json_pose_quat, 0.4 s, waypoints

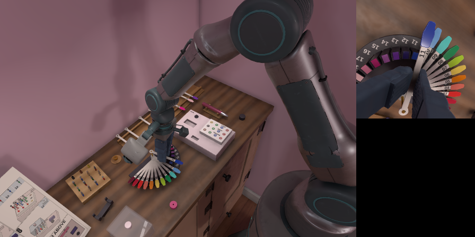R 502 123 66, -4 18 -98, -28 94 19, 7. Camera 112 413 768, 49 -48 -73, -74 -67 -6
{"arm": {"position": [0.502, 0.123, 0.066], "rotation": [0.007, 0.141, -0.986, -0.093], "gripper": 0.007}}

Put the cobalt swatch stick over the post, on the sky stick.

{"arm": {"position": [0.502, 0.123, 0.062]}}
